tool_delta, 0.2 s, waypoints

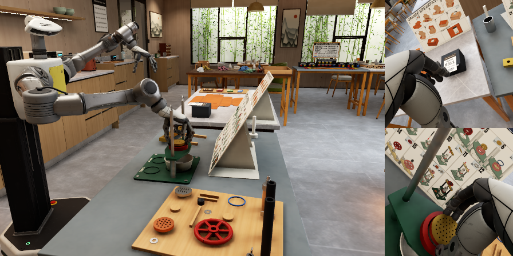R -58 370 1048, 2 100 0, 100 -2 7, 49, tips 13 17 134, 25 82 135, 7 83 135, -11 47 60. L -285 159 1699, 0 100 0, -99 0 -13, 104, tips 9 10 133, 25 -112 135, 6 -113 135, -11 -113 131. Base. Camera 492, 0 29 96, 100 1 0

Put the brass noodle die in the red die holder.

R500500500500500500486t500504500i500499500m500498501r500499500 L500500500 B500500500
